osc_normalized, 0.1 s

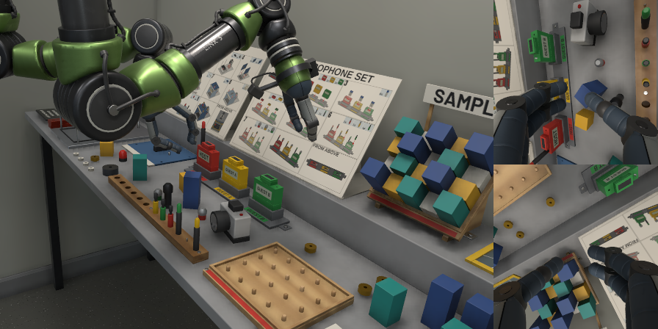R 496 -276 271, 46 -2 -89, 38 91 18, 29, tips 0 -23 145, 12 22 146, -12 22 146. L 365 -24 181, 50 -27 -82, -82 17 -55, 21, tips 0 19 145, 12 -18 147, -12 -19 146. Base. Camera -110 -848 501, 59 73 -36, 79 -60 8

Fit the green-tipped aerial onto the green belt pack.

[-0.127, -0.085, -0.004, -0.031, 0.105, 0.062, 0.55, 0.000, 0.000, 0.000, 0.000, 0.000, 0.000, 0.000, 0.000, 0.000, -0.094, -0.094, -0.063, 0.058, 0.080, 0.124, 0.67, 0.000, 0.000, 0.000, 0.000, 0.000, 0.000, 0.000, 0.000, 0.000, 0.000, 0.000, 0.000]
